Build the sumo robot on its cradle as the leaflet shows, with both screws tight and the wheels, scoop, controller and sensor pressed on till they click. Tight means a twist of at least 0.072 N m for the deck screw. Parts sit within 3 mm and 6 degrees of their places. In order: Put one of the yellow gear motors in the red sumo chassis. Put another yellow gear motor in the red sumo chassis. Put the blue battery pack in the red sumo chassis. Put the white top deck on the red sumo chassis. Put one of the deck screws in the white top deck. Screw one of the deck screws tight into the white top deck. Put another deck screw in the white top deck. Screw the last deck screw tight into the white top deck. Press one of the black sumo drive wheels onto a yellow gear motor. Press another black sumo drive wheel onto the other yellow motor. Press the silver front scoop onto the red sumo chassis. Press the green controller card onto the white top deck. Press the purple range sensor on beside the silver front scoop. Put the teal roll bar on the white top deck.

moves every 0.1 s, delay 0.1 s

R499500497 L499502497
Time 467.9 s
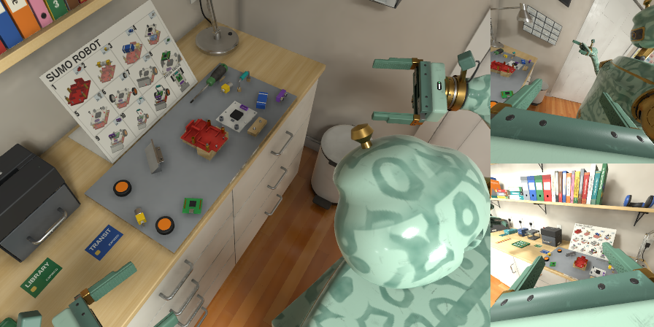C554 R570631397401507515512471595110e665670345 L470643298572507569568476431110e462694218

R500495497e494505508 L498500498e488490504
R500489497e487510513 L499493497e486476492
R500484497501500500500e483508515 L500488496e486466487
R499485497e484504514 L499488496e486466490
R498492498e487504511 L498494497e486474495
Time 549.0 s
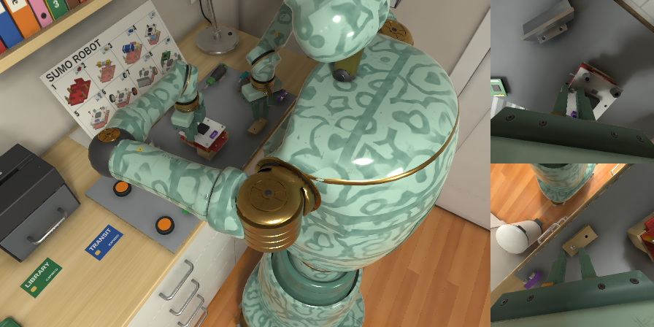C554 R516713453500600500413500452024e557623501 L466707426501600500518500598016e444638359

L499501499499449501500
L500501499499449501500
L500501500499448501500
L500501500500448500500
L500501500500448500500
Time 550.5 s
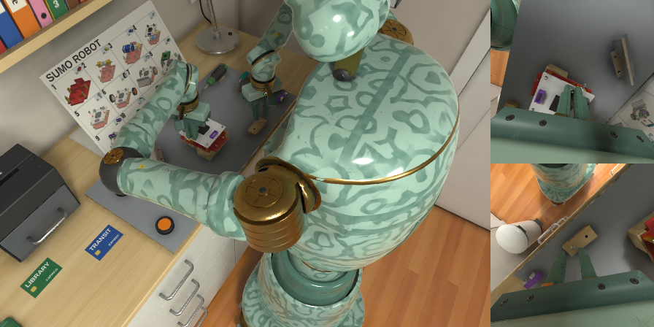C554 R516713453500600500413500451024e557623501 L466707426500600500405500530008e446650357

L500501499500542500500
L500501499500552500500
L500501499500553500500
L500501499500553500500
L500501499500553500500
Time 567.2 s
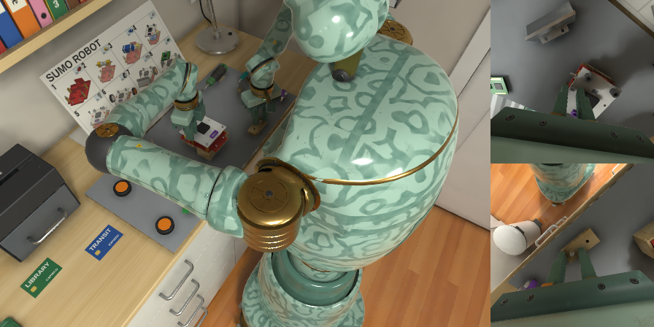C554 R516718452500600500413500451024e555627500 L466705426500600500524500597016e444635359

L501500500500500500500
R500500500500500500476 L501500500500500500540
L501500500500500500540
R501500500 L500500500500500500537
R500500499499500500500
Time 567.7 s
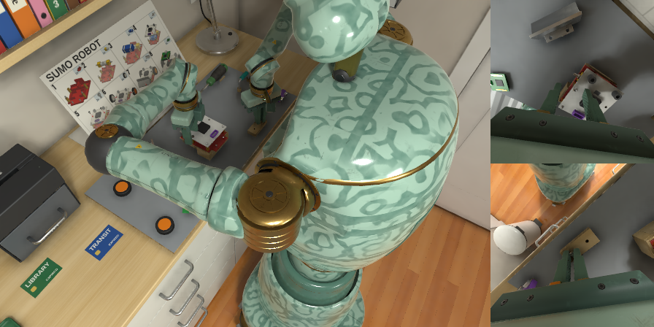C554 R516718452500600501412500452008e555627500 L466705424500600499521501598051e444635358

R500499499 L501504503500499501500
R500491499 L497499489501494505500e496501491
R499484499500498500500 L493495477501488509500
R494485498500492500500 L491493470501486511500
R488489497500486500500 L491495467500485512500
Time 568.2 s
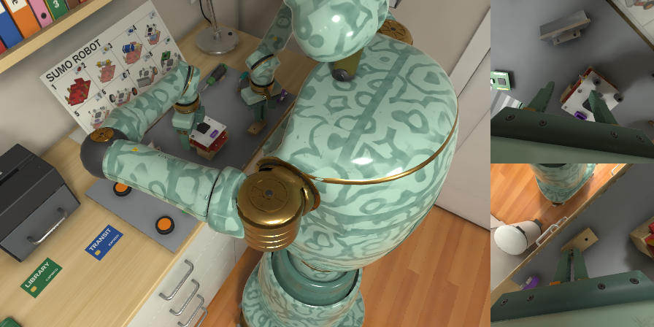C554 R516715452500600500413500451008e556624500 L465703421493600501513500599067e442634355

R482489496500482500500 L491498466499484512500
R478488495500481500500 L491501465499485512500
R475488494500482500500 L490503464498485512500
R472488493500482500500 L490505463497484512500
R470488493500482500500 L491506463497485512500
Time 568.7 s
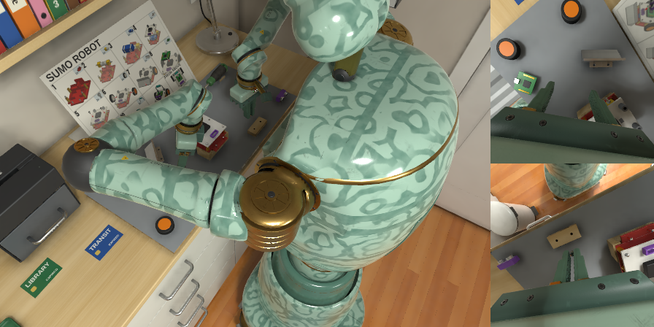C554 R505709450500600500433500426008e547618496 L460703403472596496484500599067e439630346

R469489493500482501500 L491507463496485511500
R468490492500482501500 L492508463495484511500
R469491492499482501500 L492509464495484511500
R470494493499482500500 L493509464494485511500
R471496493500482500500 L493509464493485510500
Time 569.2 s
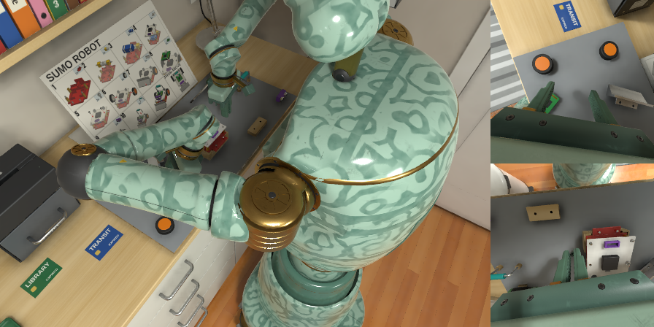C554 R488703446500600500462500408008e536615489 L455707383456588479456500590067e438630342

R475499494500482501500 L494508466493485510500
R480502495500484501500 L494508467493485510500
R489502498500491501500 L496506470492485509500
R496500499500497501500 L497504474492486508500
L499502485495492505500
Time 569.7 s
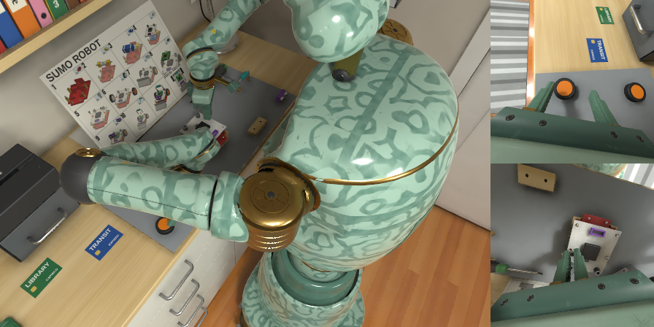C554 R476703443500600500490500401008e527615482 L451712365451575455432500573067e438633343

L500500495
hold
hold
R501502502 L500500500
R502504503500501500500
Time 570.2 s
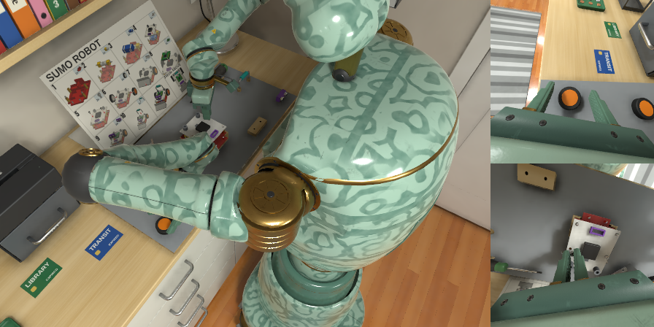C554 R476703443499600500490500401008e528615482 L451713361451570448427500568067e438634343

R502505502
R501506501
R500506500
R500506500
R500507500
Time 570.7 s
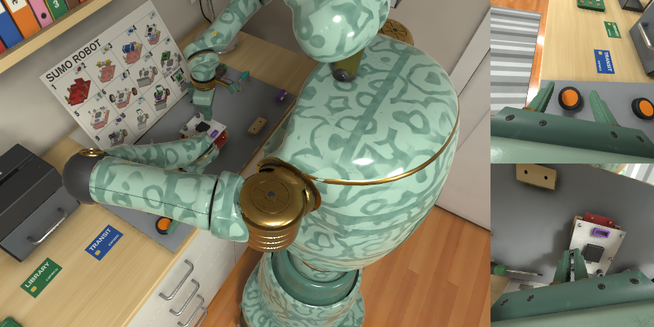C554 R476705444499600500489500401008e528617483 L451713361451570448427500568067e438634343

hold
hold
hold
R500501500
R500497500
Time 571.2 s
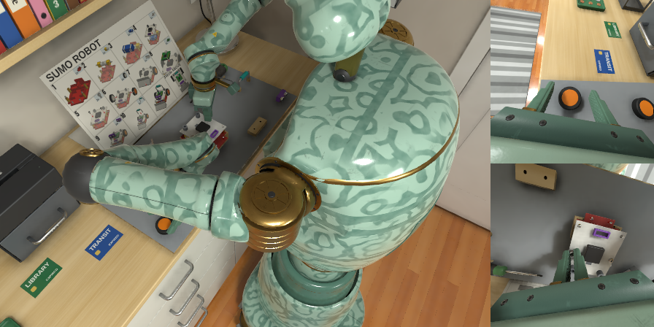C554 R477705444499600500489500401008e528617483 L451713361451571448427500568067e439634343

R500494500
R500491500
hold
hold
hold
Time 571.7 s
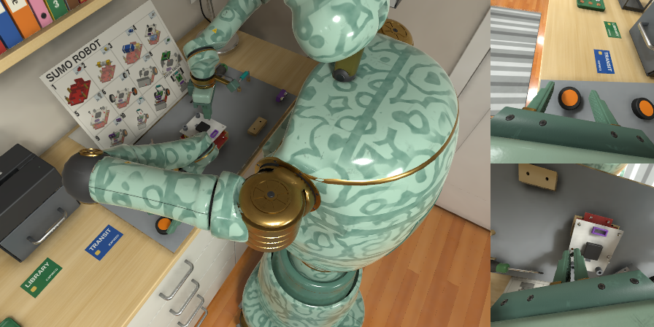C554 R476703444499600500489500401008e528616483 L451713361451571448427500568067e438634343

R502501499
R503502499
hold
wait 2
R501503500
R501505500
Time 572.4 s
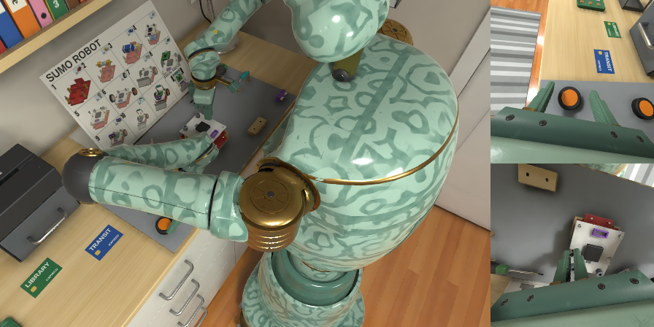C554 R477704444499600500489500401008e528616483 L451713361451571448427500568067e438634343

R500504499
R500503499
hold
R501501500
hold
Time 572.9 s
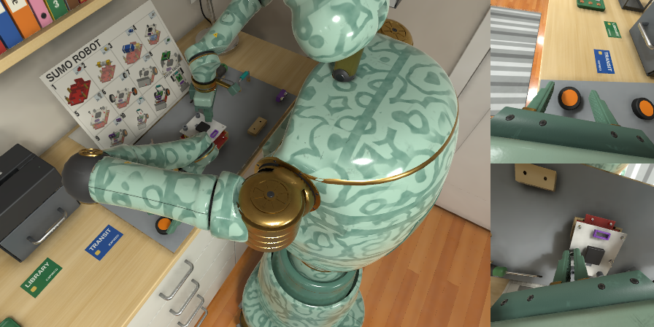C554 R477706444499600500489500401008e528617483 L451713361451571448427500569067e438634343

R501500500
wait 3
R500499500
R499499500
hold
R499500500
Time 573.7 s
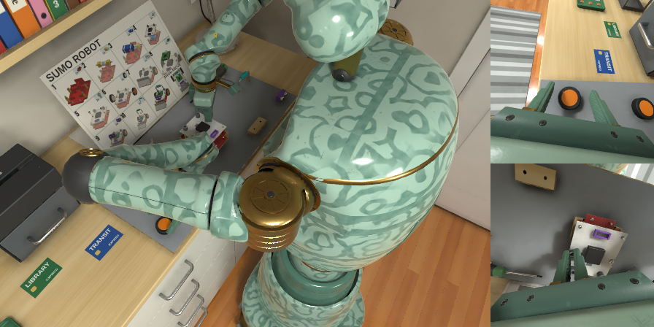C554 R477706444499600500489500401008e528617483 L451713361451571448427500569067e438634343

R499500500
R499500500
hold
R499501500
hold
R500501500
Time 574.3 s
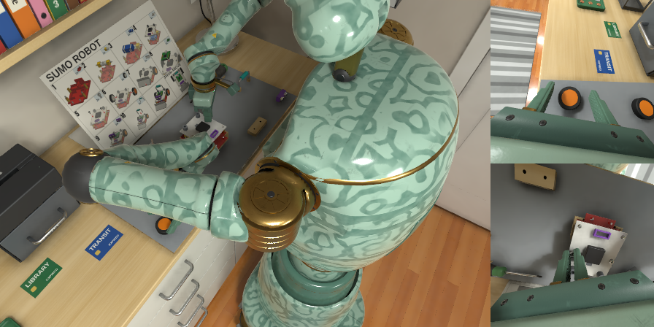C554 R477706444500600500489500401008e527618483 L451713361451571448427500569067e438634343

R500502500
hold
hold
R500500501501500500514
R500500501501500500508
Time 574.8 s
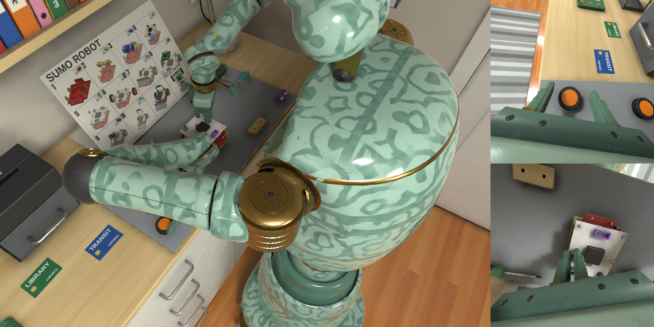C554 R476707444499600500489500401008e527618483 L451713361451571448427500569067e438634343

hold
hold
R501499499
hold
hold
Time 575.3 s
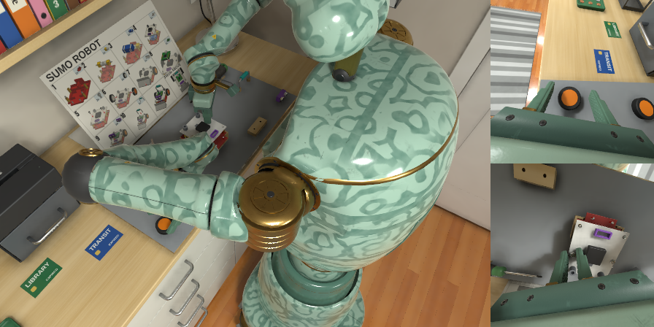C554 R476707444499600501489501401016e527618482 L451713361451571448427500569067e438634343

R500499499
R501498499
hold
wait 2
R500499500500500500484
hold
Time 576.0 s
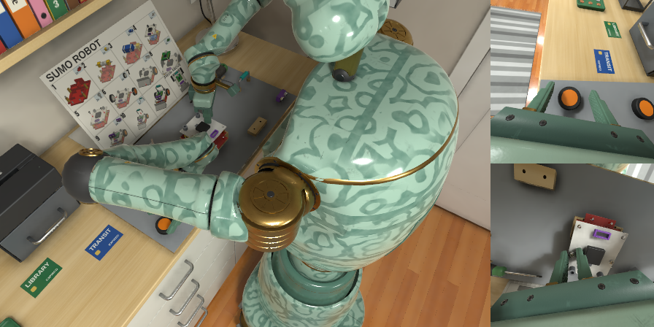C554 R477706444499600501489501401015e527618483 L451713361451571448427500569067e438634343

hold
hold
R500500500500512500500
R500500500500533500500
R500500500500547500500
R500500500500551500500
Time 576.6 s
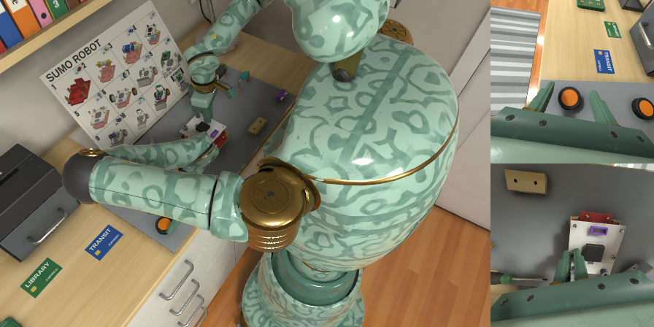C554 R477706444500600500467500406008e527618483 L451713361451571448427500569067e438634343

R500500500500551500500
R500500500500551500500
R500500500500552500500
R500500500501552500500
R500500500501551500500
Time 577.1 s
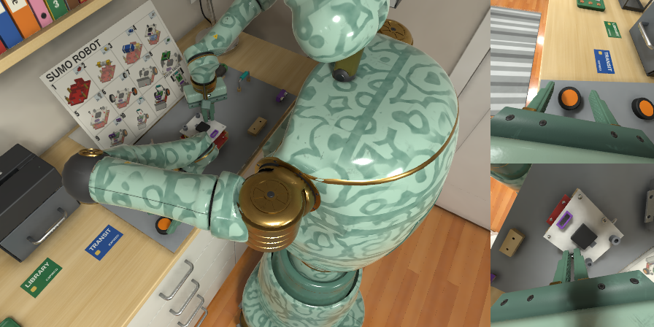C554 R477707444500600500403500475008e528622484 L451713361451571448427500569067e438634343

R500500500500551500500
R500500500500551501500
R500500500500552500500
R500500500500552500500
R500500500501552500500
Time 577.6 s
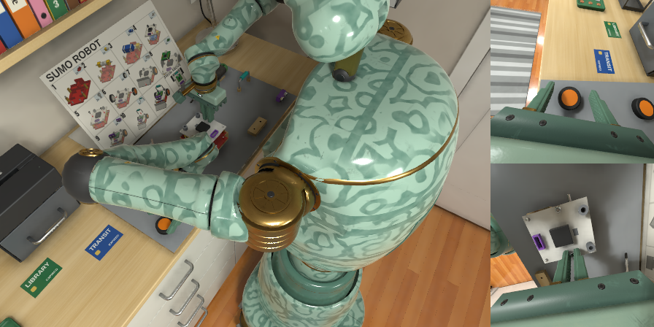C554 R477707444500600500425500566008e530626486 L451713361451571448427500569067e438634343

R500500500501552500500
R500500500500551500500
R500500500500551500500
R500500499500551500500
R500500499500551500500
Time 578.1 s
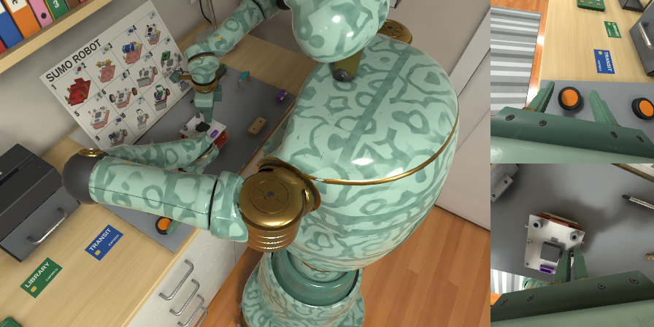C554 R477707444499600500513500599008e531632487 L451713361451571448427500569067e438634343

R500500499500551500500
R500500499500551500500
R500500499500551500500
R500500499500552500500
R500500499500551500500
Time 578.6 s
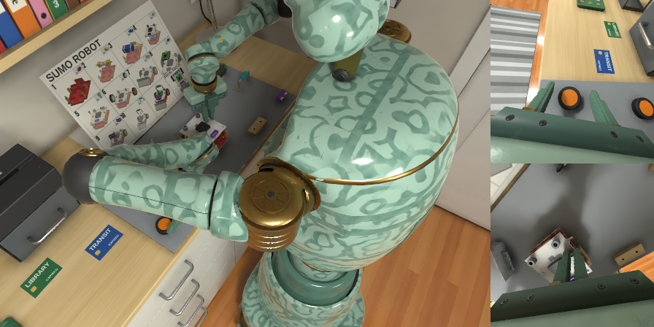C554 R477707444499600500589501545008e532638488 L451713361451571448427500569067e438634343

R500500499500551500500
R500500499500551500500
R500499499499551500500
R500499499499552500500
R500500499500540500500
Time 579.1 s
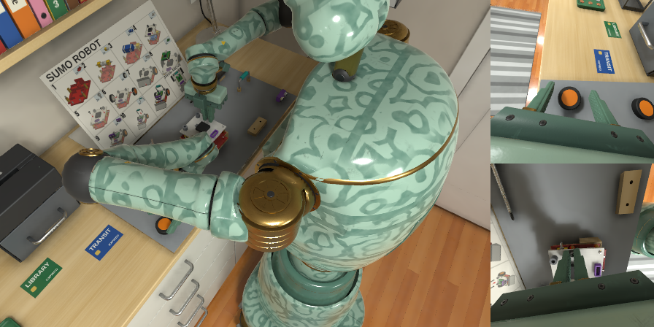C554 R477707444499600501587501451008e534645487 L451713361451571448427500568067e438634343

R500500499500519500500
hold
hold
R500499499500499500514
R500499499500499500508
hold
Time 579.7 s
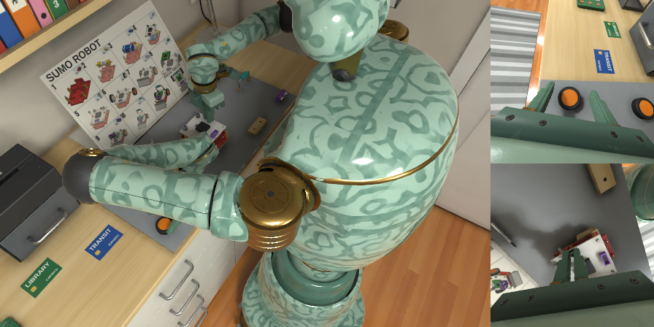C554 R477707444499600501564501423008e534648487 L451713361451571448427500568067e438634343

hold
hold
R500500500
R500500500500497500500
R500500500500479500500
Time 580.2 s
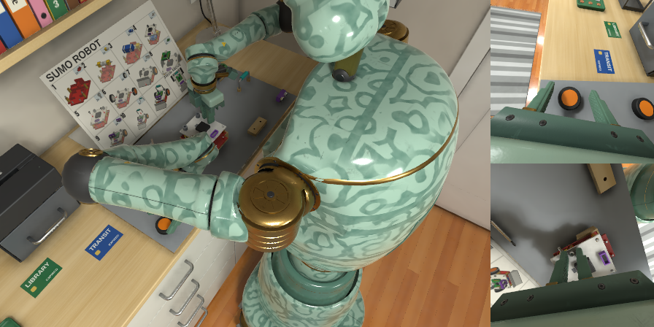C554 R476707443499600501564501423016e534648487 L451713361451571448427500568067e438634343

R500499500500459500500
R501499500500450500500e497483502
R501500500500448500500
R501500500500448500500
R500499500499449500500
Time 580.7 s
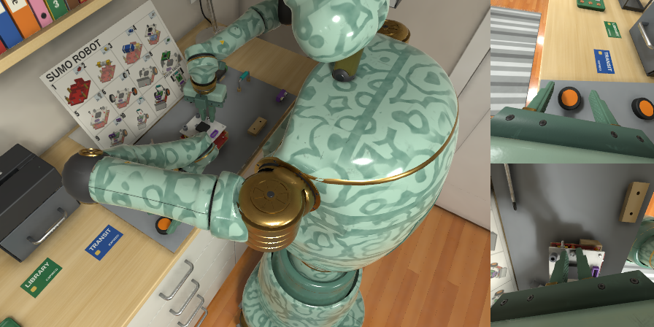C554 R476707444500600501599501484016e533642487 L451713361451571448427500568067e438634343

R501499499499449500500
R501499500500449501500
R501499500500449501500
R501500500500448500500
R500500500500449500500
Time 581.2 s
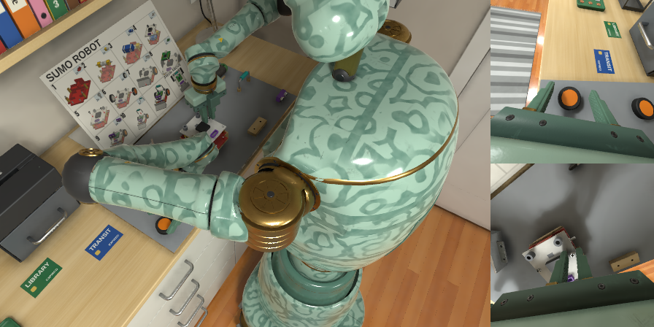C554 R477707443499600500568500573016e532635487 L451713361451571448427500569067e438634343

R500499500500449500500
R500499499500448500500
R500499499500448500500
R500499500499448500500
R501499500499449500500
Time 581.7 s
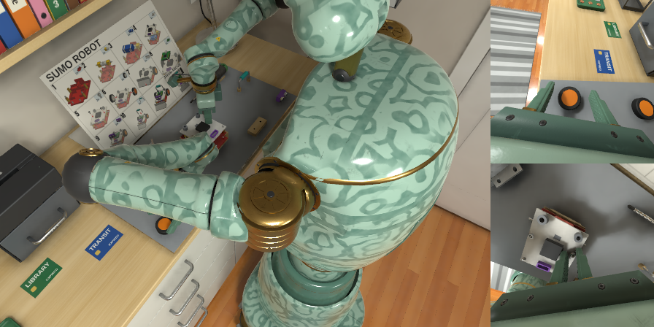C554 R476707443500600501477499597016e530629486 L451713361451571448427500568067e438634343

R501500500500449501500
R500500500500448501500
R501500500500448500500
R500499500500449500500
R500499499500449500500
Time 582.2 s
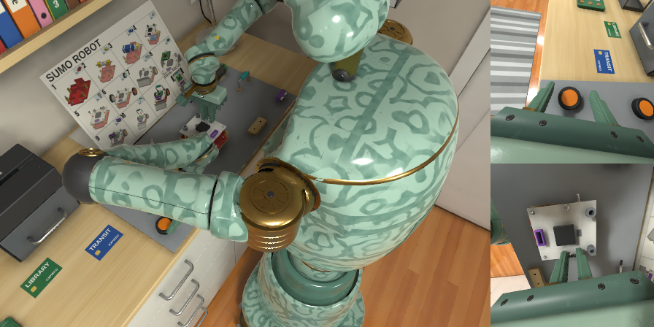C554 R477707444499600501406499535016e529624485 L451713361451571448427500568067e438634343

R500499500500448500500
R501500500500448500500
R501499500500449500500
R500499500500449500500
R500500499500449500500
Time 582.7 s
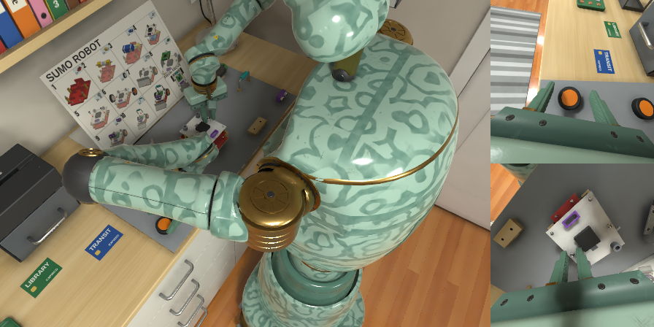C554 R476707444499600501419499442016e528620484 L451713361451571448427500568067e438634343

R501500500500448500500
R501499500500452500500
R501499500500470500500
hold
hold
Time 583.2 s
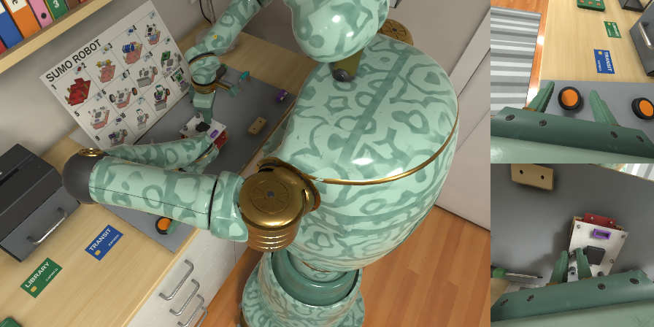C554 R477707444499600500489500401016e527617483 L451713361451571448427500568067e438634343

hold
R500500500500500500484
hold
hold
hold
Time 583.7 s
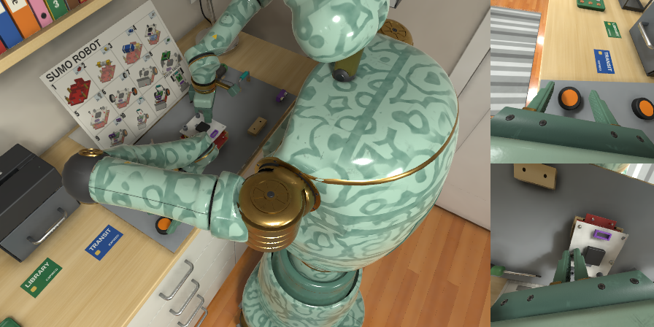C554 R477707444499600500491500400008e527617482 L451713361451571448427500569067e438634343

R500500500500512500500
R500499500500533499500
R500499500500547500500
R500499500500550500500
R500499500500551500500
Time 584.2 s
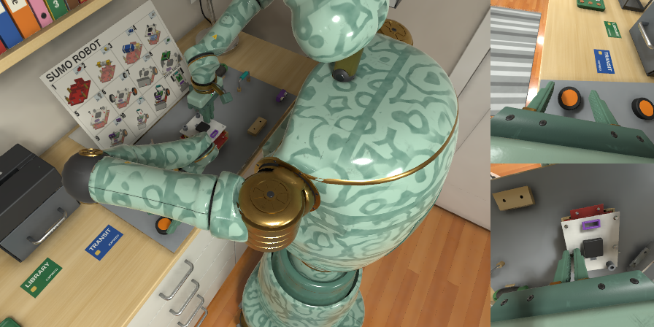C554 R477707444499600500442500418008e527619483 L451713361451571448427500569067e438634343

R500499500500552500500
R500499500501551500500
R500499500501551500500
R500499500500551500500
R500499500500552500500
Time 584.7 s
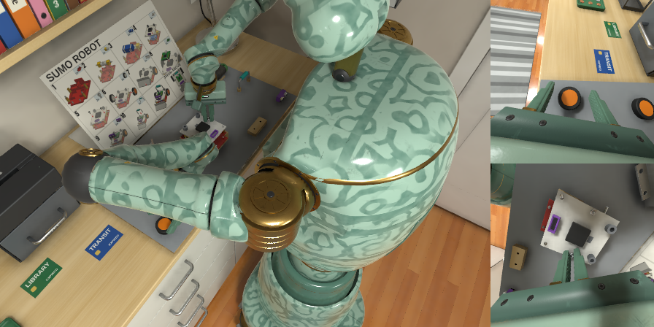C554 R477707444500600500400500502008e528622484 L451713361451571448427500569067e438634343

R500499500500552500500
R500499500500552500500
R500499500501551500500
R500499500501551500500
R500499500500551500500
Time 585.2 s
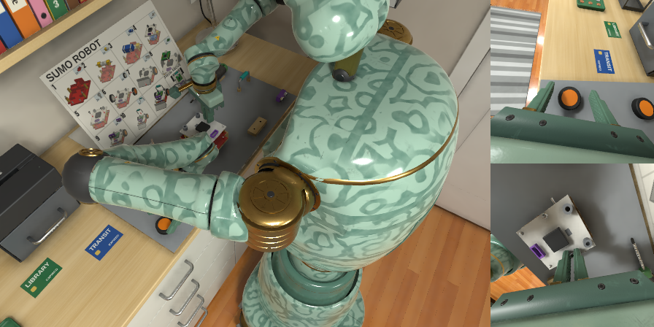C554 R477707444500600500446500584008e530627486 L451713361451571448427500568067e438634343

R500499500500552500500
R500499500500552500500
R500499500501552500500
R500499499501551500500
R500499499500551500500
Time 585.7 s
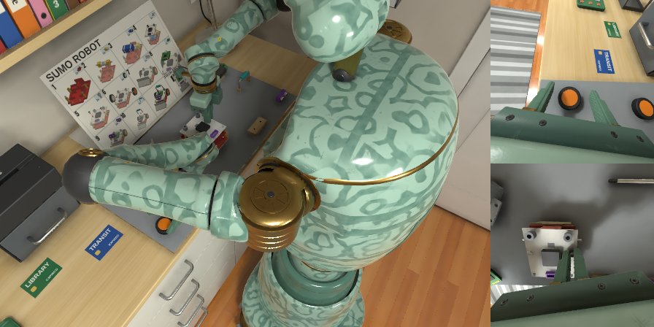C554 R477707444500600500540500592008e531632487 L451713361451571448427500568067e438634343

R500499499500551500500
R500499500500552500500
R500499500500552500500
R500499499500551500500
R500499499500551500500
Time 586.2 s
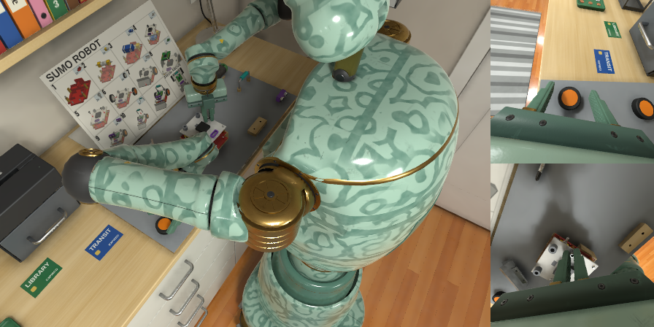C554 R477707444499600500598501518008e533639488 L451713361451571448427500568067e438634343

R500499499500551500500
R500499499500551500500
R500499499500551500500
R500499500500540500500
R500499500499519500500
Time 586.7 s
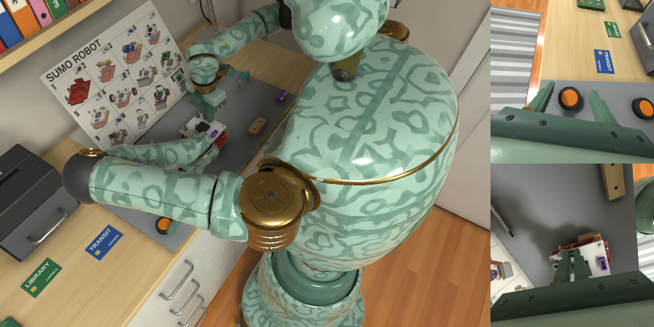C554 R477707444499600501572501430008e534646487 L451713361451571448427500569067e438634343

hold
R500499500500500500500
hold
R500499500500500500514
R500499500500499500508
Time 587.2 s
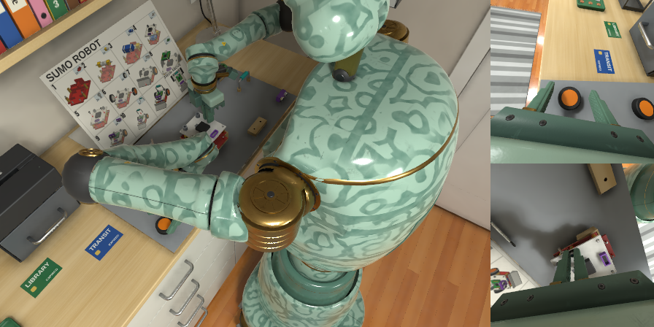C554 R477707444499600500564500423008e534648487 L451713361451571448427500568067e438634343

hold
hold
R501500499500488500500
R500500499500468500500
R500499499500453500500
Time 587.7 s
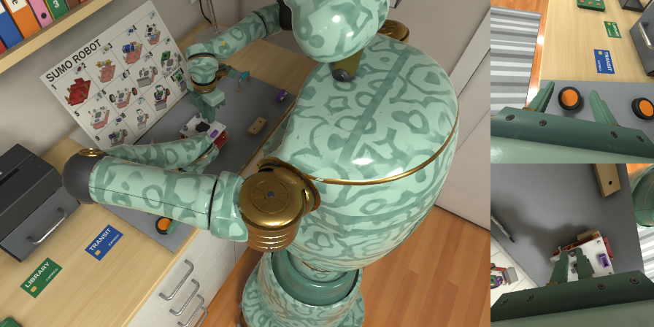C554 R477707444500600500575500433016e534647487 L451713361451571448427500569067e438634343

R501499500500448501500
R501499500500449501500
R501499500500449500500
R500499500500448500500
R500500500500448500500
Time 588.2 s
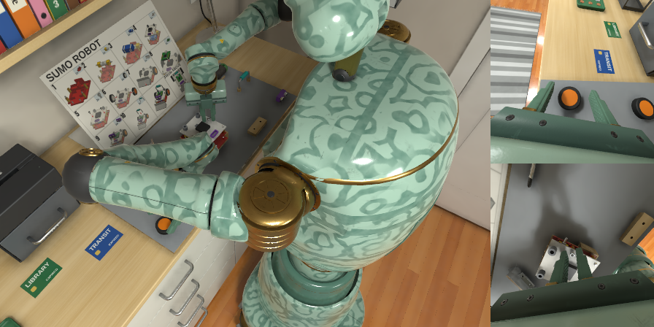C554 R477707444499600500597500523016e533640488 L451713361451570448427500569067e438634343

R500500500500448500500
R500499500500449501500
R501499499500449501500
R501499499500448500500
R500499500500448500500
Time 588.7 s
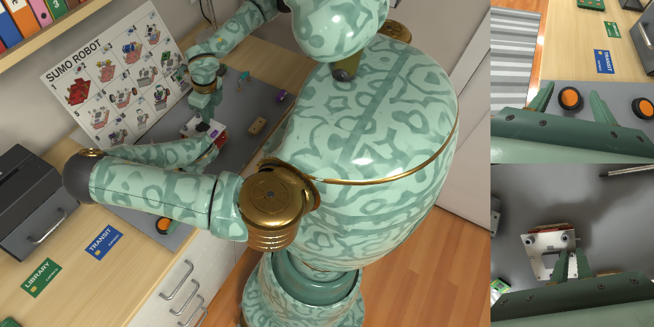C554 R477707443499600501534500594016e531634487 L451713361451571448427500569067e438634343

R500500500499449500500
R501500500499449500500
R501499500500448500500
R500499500500448500500
R500499500500449500500
